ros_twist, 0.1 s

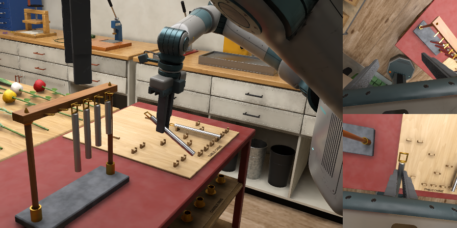R 518 -234 138, 8 -5 -100, -44 -90 1, 14. L 620 205 418, 0 0 -100, 42 -91 0, 128. Base. Camera 431 755 550, 6 -94 -35, -100 -8 5

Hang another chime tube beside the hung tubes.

right_twist: {linear: {x: 0.060, y: 0.198, z: 0.063}, angular: {x: -0.32, y: -0.66, z: -0.01}}
right_gripper: {position: 0.000}
left_twist: {linear: {x: -0.001, y: 0.004, z: 0.000}, angular: {x: 0.00, y: 0.00, z: 0.00}}
left_gripper: {position: 0.128}
cmd_vel: {linear: {x: 0.000, y: 0.000}, angular: {z: 0.00}}
